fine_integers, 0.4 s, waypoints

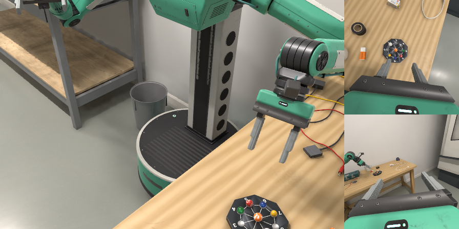R 592 -66 305, 48 87 -13, 88 -48 3, 110. L 475 627 148, 50 10 -86, 19 -98 0, 59. Camera 984 846 655, -55 -55 -62, -71 71 0
59158,-6580,30510,-16796,-10274,-15002,11000,47541,62663,14790,-29671,-2839,-8175,5948

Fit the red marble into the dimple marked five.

done
